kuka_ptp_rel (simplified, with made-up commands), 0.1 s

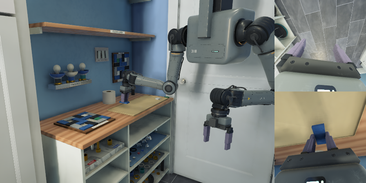R joints -3 4 60 102 22 -97 -13, 205 -644 61, 5 -14 -99, 93 36 -1, 36. L joints -28 16 -16 131 12 -95 9, 268 219 55, 9 5 -99, 2 100 5, 94. Torso joints 535. Base. Camera 1032 674 465, -57 -79 -21, -81 59 0

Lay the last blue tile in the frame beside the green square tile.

R: PTP_REL {A1 -0.11, A2 0.51, A3 -3.86, A4 -0.05, A5 0.59, A6 0.27, A7 2.90}
R: GRIP(25.9)
